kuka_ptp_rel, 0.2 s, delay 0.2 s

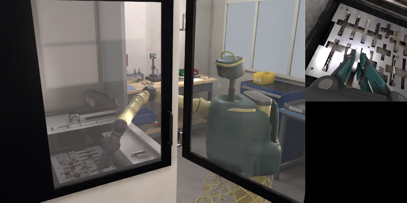R joints 107 9 73 81 87 59 52, 883 198 142, 44 20 -88, 40 -92 0, 13. Torso joints 543. Base. Camera 750 1699 961, -10 -95 -29, -99 11 -1

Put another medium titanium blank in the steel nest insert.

PTP_REL {A1 -0.72, A2 -0.19, A3 -0.32, A4 -0.86, A5 -0.23, A6 -0.57, A7 -0.49}
GRIP(0.0)
